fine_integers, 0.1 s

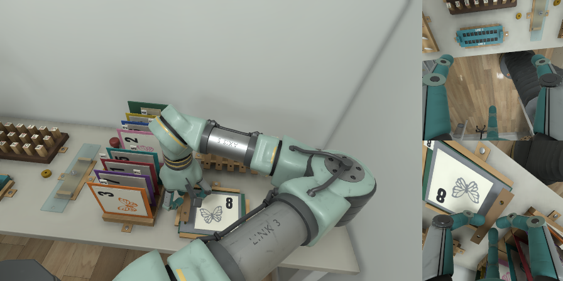R 327 -382 57, -3 -4 -100, 39 92 -5, 19, tips 0 -23 133, 12 8 132, -12 8 132. L 484 166 328, 0 0 -100, 0 -100 0, 142, tips 0 82 147, 71 -41 147, -71 -41 147. Base. Camera 13 -316 595, 65 -26 -71, -32 -94 5
32682,-38242,5710,-6160,-30544,785,1866,0,-2329,13322,1227,808,13176,-1156,789,13162,48381,16558,32751,-31405,-16,32,14210,0,8201,14657,7109,-4105,14653,-7109,-4104,14653,0,0,0

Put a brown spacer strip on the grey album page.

32629,-38163,4959,-6152,-30542,768,389,0,-1896,13057,1245,516,13131,-1234,405,13069,48339,16535,32775,-31413,-22,16,14210,0,8202,14656,7109,-4105,14653,-7109,-4104,14653,-23,5,-1
